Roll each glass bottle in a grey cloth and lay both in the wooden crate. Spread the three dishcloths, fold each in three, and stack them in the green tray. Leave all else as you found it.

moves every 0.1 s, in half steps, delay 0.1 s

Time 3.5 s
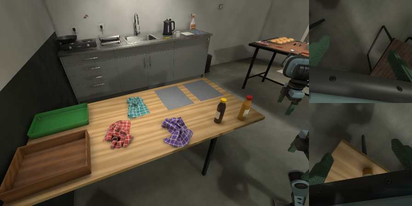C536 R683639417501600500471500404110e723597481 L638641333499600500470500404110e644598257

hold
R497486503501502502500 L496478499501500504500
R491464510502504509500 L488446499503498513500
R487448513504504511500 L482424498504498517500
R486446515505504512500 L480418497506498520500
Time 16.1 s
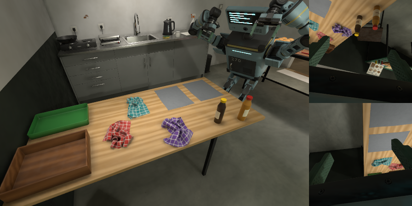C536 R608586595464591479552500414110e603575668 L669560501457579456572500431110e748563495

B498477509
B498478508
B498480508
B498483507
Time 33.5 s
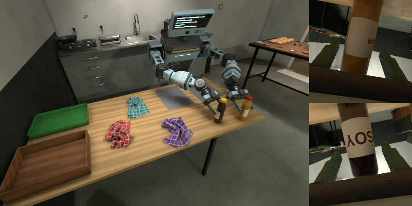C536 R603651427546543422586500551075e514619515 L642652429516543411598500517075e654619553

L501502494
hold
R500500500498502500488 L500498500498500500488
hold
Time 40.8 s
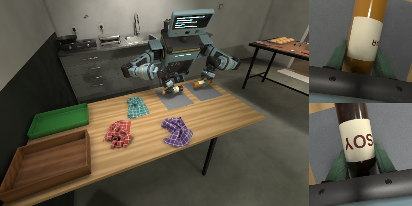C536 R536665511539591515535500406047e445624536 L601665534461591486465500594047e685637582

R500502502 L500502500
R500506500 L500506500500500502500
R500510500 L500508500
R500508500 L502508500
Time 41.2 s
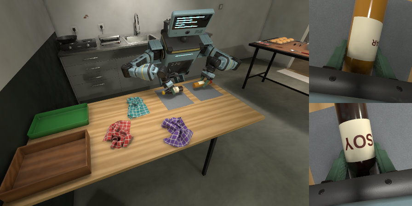C536 R536666511539591515535500406047e445624536 L601666534460591485465500594047e685638582

R500508500 L501508502
R498508500 L500506502
R498508500 L500506500
R500508500 L500508500
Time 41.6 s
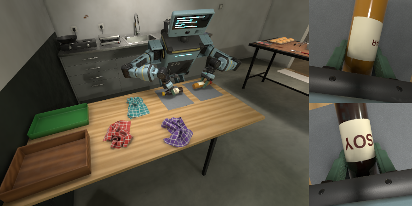C536 R536668511539591515535500406047e445625536 L601668534460591485465500594047e686639583

R500508500 L500508500
R500508502 L500508500
R500508502 L500508500
R500508500 L500508502
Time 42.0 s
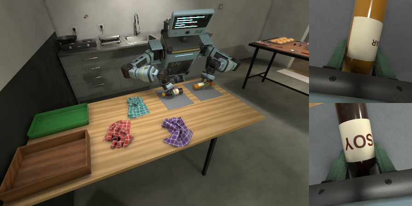C536 R536671512539591515535500406047e445626537 L601670534460591485465500594047e685640584

R500498500 L500498500
hold
hold
hold
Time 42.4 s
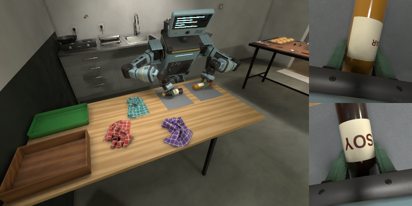C536 R536671511539591515535500406047e445626537 L601671534460591486465500594047e685640584

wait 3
R500498500500500498500
L496498499
L492498498
R500500500 L490498498
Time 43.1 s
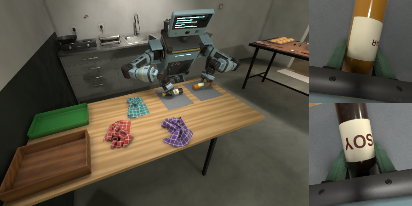C536 R536671511540590515535500406047e445626537 L600671534460591485465500594047e685640583

L492500498
hold
R500502500 L500502500
L500504500
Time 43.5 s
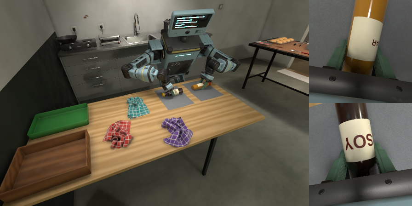C536 R536671511540591515535500406047e445626537 L599671534460591485465500594047e684641582

hold
L500504500500502500500
hold
hold
R500498500
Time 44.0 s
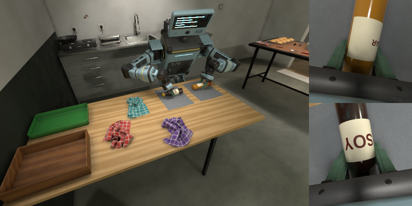C536 R536671512540591515535500406047e445626537 L599671534460590485466501594047e684641582

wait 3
R500500500500500500507 L500502500500500500508
R500502500500500500510 L500500500500500500510
R500502500500500500503 L500500500500500500504
L500498500
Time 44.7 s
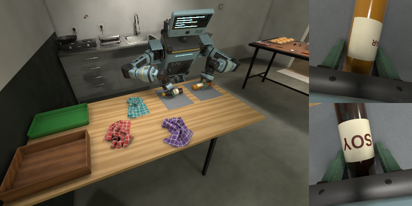C536 R536671512540591515535500406057e445626537 L599671534460590485466501594057e684641582

hold
hold
L500502500
R500500500500500500506 L500502500500500500506
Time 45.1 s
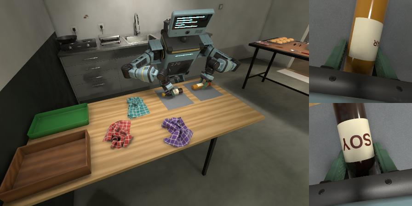C536 R536671512540591515535500406050e445627537 L599671534460590485466501594051e684641582

hold
hold
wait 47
R500500500500500500506 L500500500500500500505
hold
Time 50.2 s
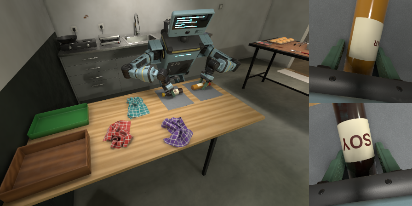C536 R536671512540591515535500406056e445627537 L599671534460590485466501594057e684641582

hold
hold
R500500500500500500506 L500500500500500500506
hold
